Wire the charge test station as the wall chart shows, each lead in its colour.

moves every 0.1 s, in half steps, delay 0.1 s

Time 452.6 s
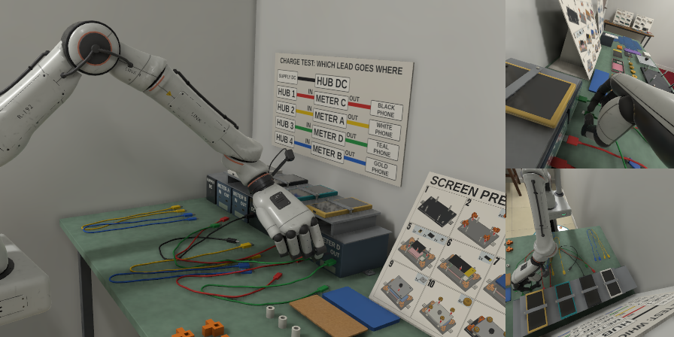C514 R537626533533593517545500411000t524552655i526580657m509563590r485560580l469559573e422509510

R487506483499532502500t502514493i502487492
R487506485499534502500t502515492i503485491
R490506488499534502500t502517491i503484490
R493508491499532502500
R494508493499532504500
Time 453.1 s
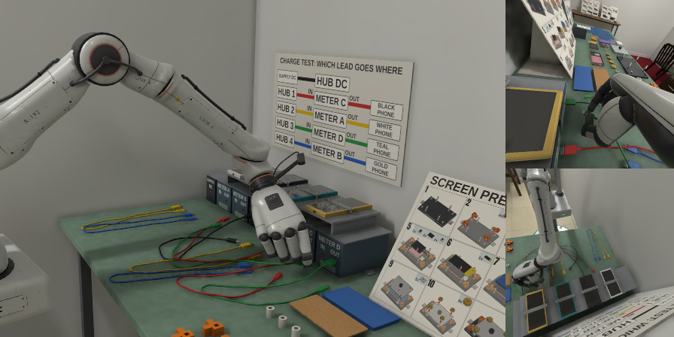C514 R535628528534594506515500401000t525552655i526580657m509564590r486561580l469559573e425514513

R496508495499534504500
R497510497499532502500
R497512497501532502500
R496510495501530502500
R498512494501526502500
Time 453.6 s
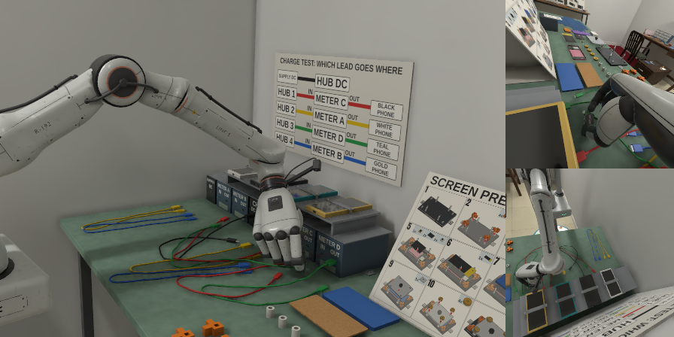C514 R533631526531595494481500402000t525552655i526580657m509564590r486561580l469559573e433527518

R499518496501514502500
R499520498500504500500t501511494i502489494
Rt500503499i500497499
Rt500499500i500501500
Rt500498500i500502500
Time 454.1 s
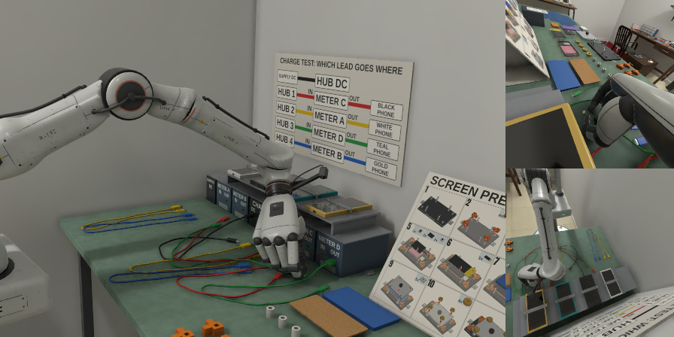C514 R533635526530595492475500403000t525552655i526580657m509564590r486561580l469559573e435531519

R498500499t500497500i500503500
Rt500495500i499505500m500499503r500499502l500499502
Rm500499508r500496505l501497504
Rm500498510r500497509l502496506
Rm500499510r500500506l501498507
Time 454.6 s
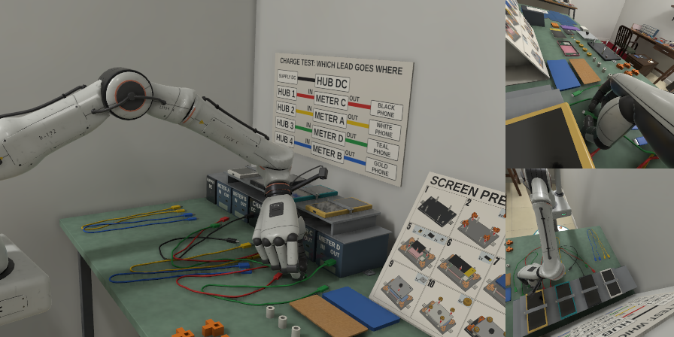C514 R533635526530595492475500403005t524547655i525586657m509562597r486557585l469556577e435531519

Rm499500507r500500504
Rm499500503r500500503l500501504
Rt500501500m500501503r500500503l501500503
Rr500500503
Ri500500499r500500503l501500502
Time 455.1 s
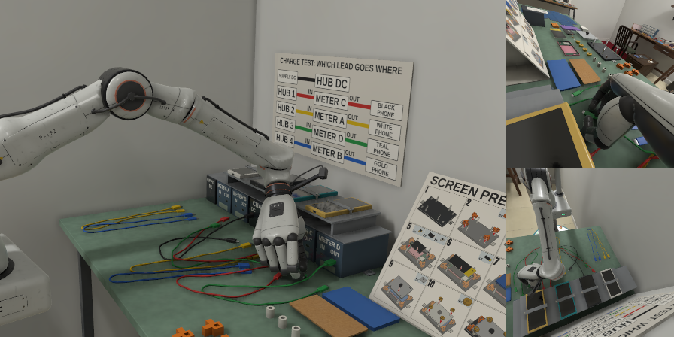C514 R533635526530595492475500403006t524547655i525586657m509562604r486558591l470556583e435531519

Rr500499502
Rr500499502
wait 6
R485498506500512500500t500499500
R472496512500526500500
R471500514500530500500
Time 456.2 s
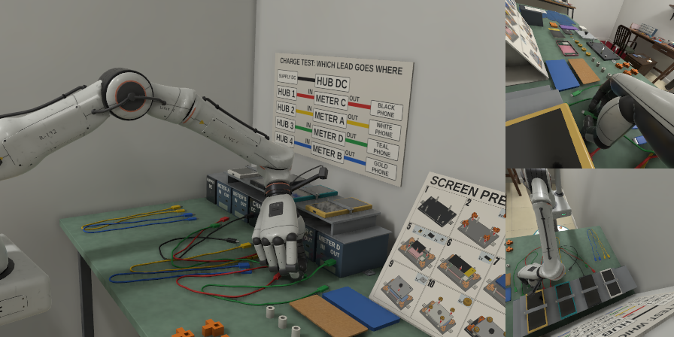C514 R531635527530595490469500405006t524547655i525586656m509562605r486557594l470556585e436533520

R476504511501528502500
R487506504501518502500
R496502499
hold
hold
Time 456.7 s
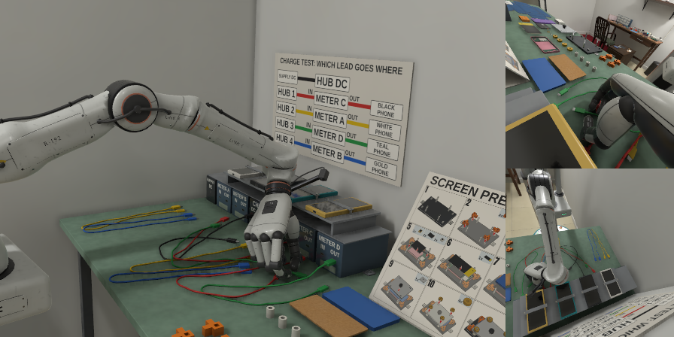C514 R527636529527595486454500411006t524547655i525586656m509562605r486557594l470556585e437538522

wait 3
Rt500505500i501495500
hold
Rt500505500
Rt500503500i500495500
Rt500503500i500495500
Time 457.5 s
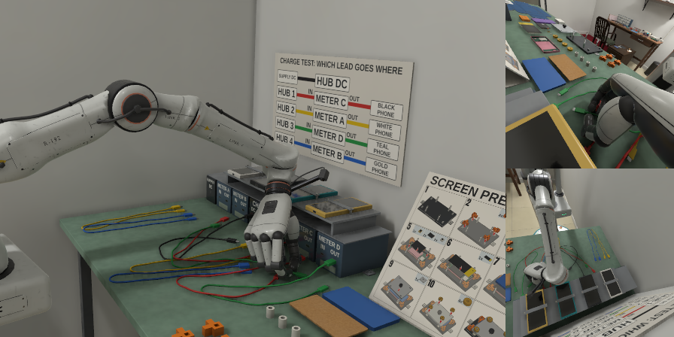C514 R527636529527595486454500411000t525552655i526582657m509562605r486557594l470556585e437538521

Rt500503500i500495500
Rt500504500i501495500
Rt500504500i501495500
Rt500505499i501495499
Rt500505499i501494498
